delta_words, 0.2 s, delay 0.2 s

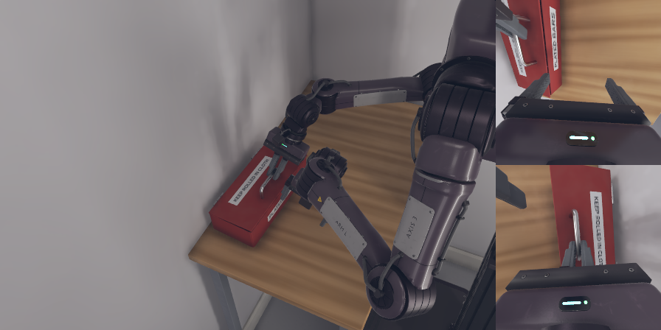R -43 1011 910, -44 87 -21, -80 -27 53, 10. L 32 1003 773, -27 94 18, 79 33 -52, 110. Base. Camera 1130, -8 73 68, 99 11 0

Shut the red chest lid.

R down 2 near 1 tipnear 1 close 10 L right 0 tipaway 0 B500500500
